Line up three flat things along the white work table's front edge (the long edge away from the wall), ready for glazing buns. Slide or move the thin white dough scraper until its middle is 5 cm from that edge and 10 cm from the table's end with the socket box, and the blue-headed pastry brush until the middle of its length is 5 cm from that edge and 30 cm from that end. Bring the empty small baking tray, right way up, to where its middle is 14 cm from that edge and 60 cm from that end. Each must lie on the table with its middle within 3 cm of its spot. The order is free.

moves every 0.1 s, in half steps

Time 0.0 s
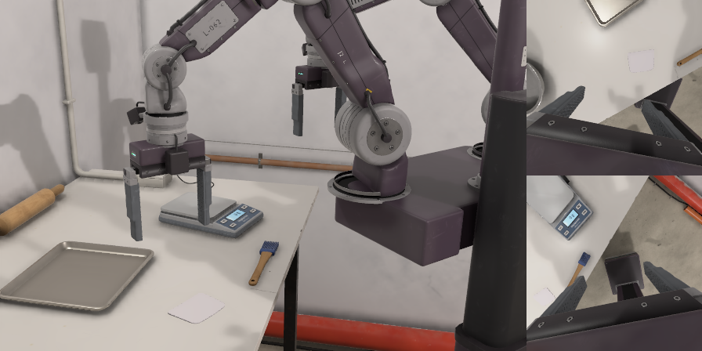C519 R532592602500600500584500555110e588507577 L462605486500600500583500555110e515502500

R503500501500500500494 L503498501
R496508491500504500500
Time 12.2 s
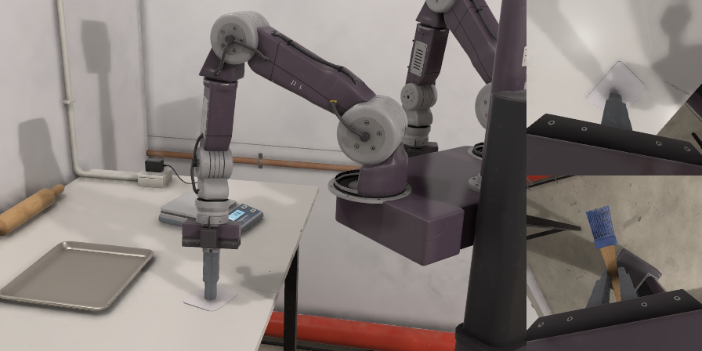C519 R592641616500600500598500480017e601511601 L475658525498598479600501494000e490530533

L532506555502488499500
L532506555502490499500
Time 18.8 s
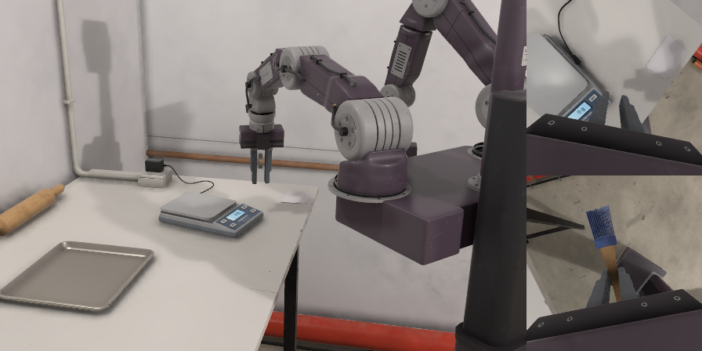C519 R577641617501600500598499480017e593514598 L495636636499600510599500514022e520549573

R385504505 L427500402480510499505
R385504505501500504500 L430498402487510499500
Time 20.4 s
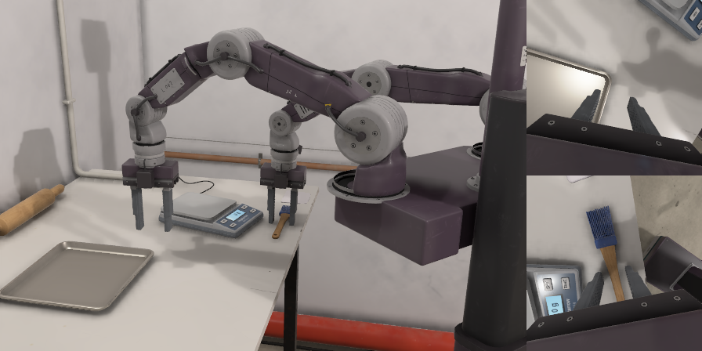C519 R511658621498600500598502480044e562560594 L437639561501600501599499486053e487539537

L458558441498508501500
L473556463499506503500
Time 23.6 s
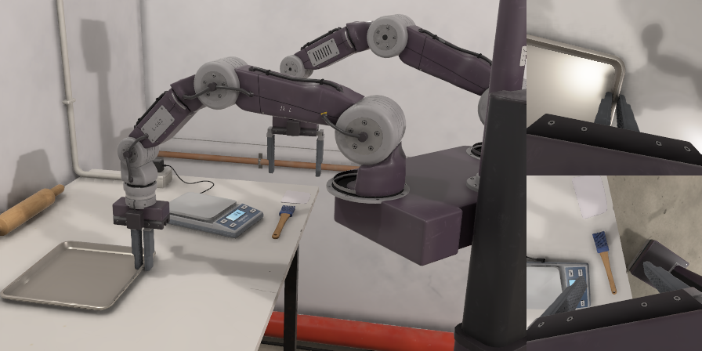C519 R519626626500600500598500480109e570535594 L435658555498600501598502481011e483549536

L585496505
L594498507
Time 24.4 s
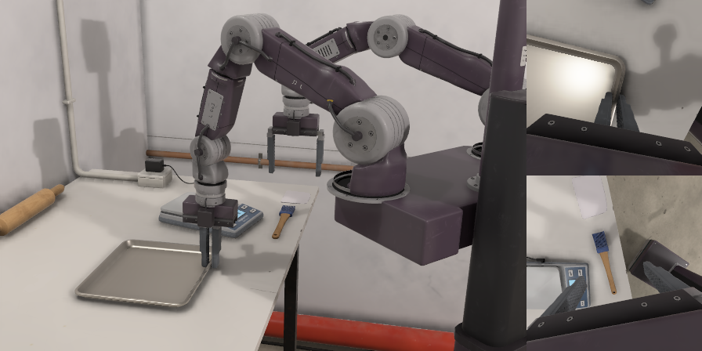C519 R519626626500600500598500480109e570535594 L473658559498600501598503481011e496531544

L598498507
L598498507
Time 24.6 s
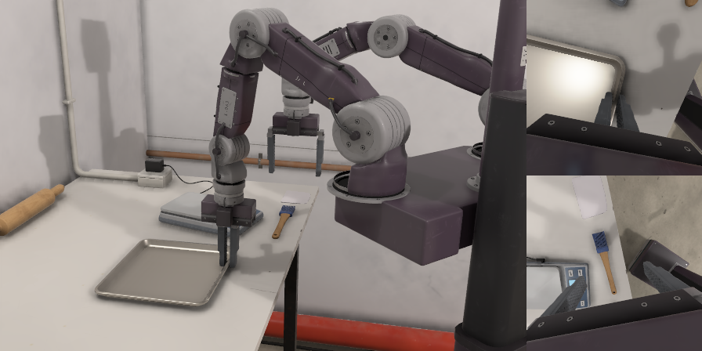C519 R519626626500600500598500480109e570535594 L483658560498600501598502481011e500528547

L595498506
L588500506
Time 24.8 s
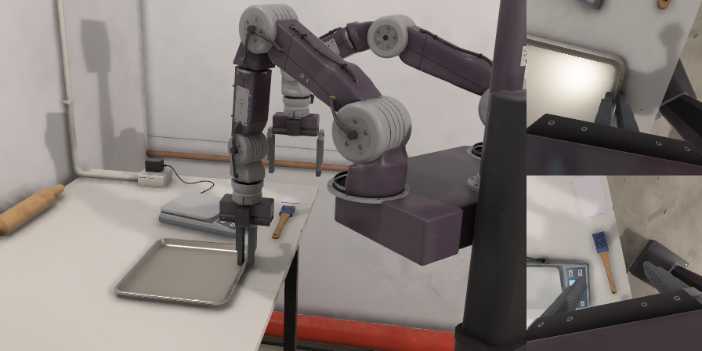C519 R519626626500600500598500480109e570535594 L492657561498600501598502481011e504527550

L579500503
L563500501
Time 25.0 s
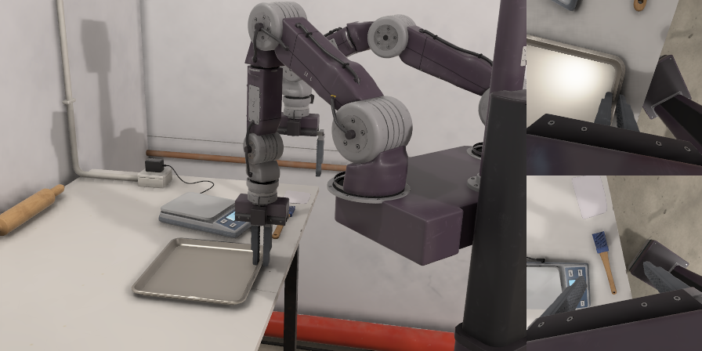C519 R519626626500600500598500480109e570535594 L501657561499600501598501480011e508526553

L546500500
L524500501
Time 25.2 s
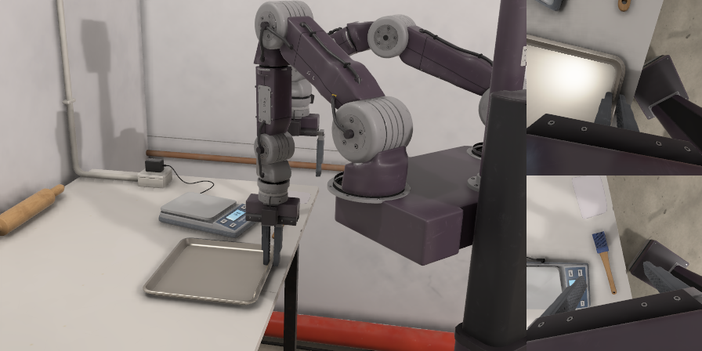C519 R519626626500600500598500480109e570535594 L505658562499600501598502481011e510526556

L510498501
hold
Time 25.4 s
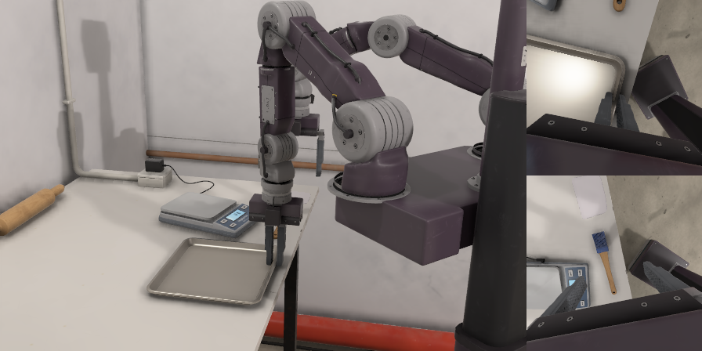C519 R519626626500600500598500480109e570535594 L506658562499600501598501481011e511526556

hold
hold
hold
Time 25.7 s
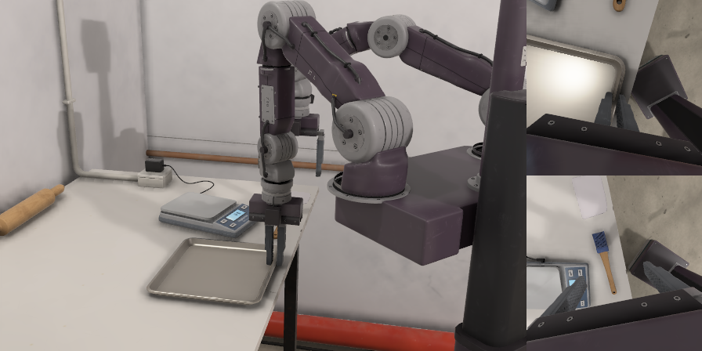C519 R519626626500600500598500480109e570535594 L506658562499600501598501481011e511526556

hold
hold
L502500499
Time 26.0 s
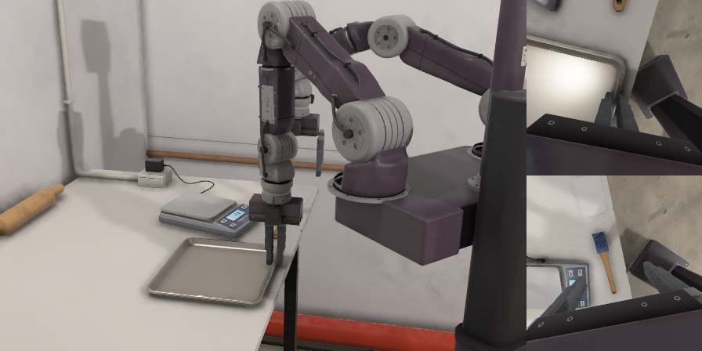C519 R519626626500600500598500480109e570535594 L506658562499600501598501481011e511526556

hold
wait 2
L503498501499500498534
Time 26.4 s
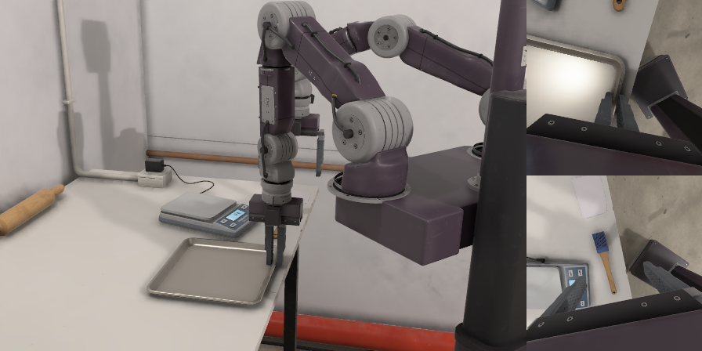C519 R519626626500600500598500480109e570535594 L506658562499600501598501481011e511526556

hold
hold
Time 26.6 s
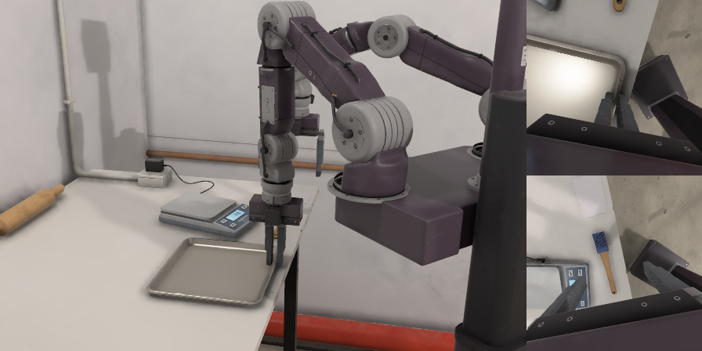C519 R519626626500600500598500480109e570535594 L506658562499600501598501481023e511526556

hold
hold
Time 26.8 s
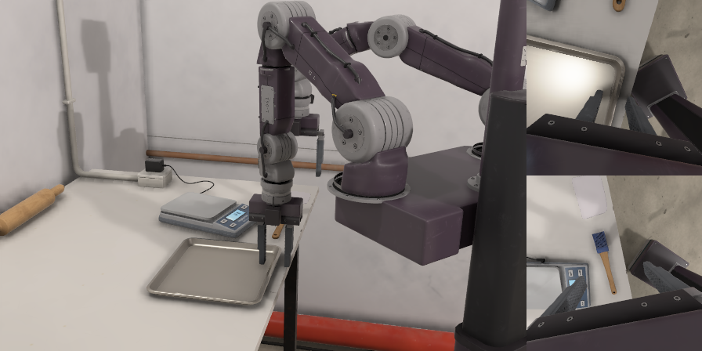C519 R519626626500600500598500480109e570535594 L506658562499600501598501481045e511526556

L502498499
L502486499
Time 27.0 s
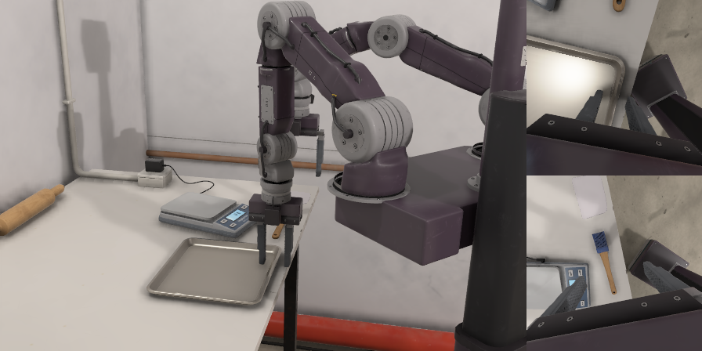C519 R519626626500600500598500480109e570535594 L506658562500600500598501480045e511526556

L502464499
L502434499500500500519
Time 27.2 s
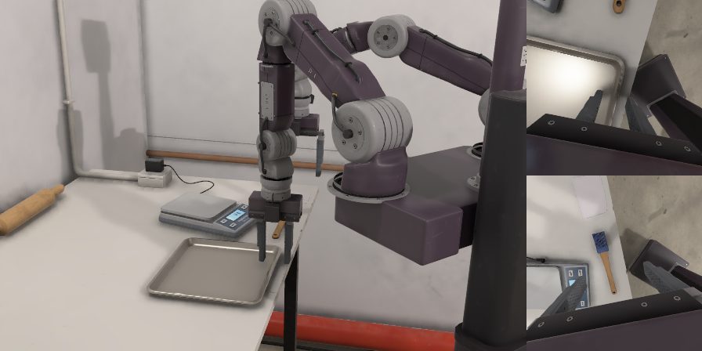C519 R519626626500600500598500480109e570535594 L506655562500600500598500480045e512523554

L502410499
L503400498499500498540
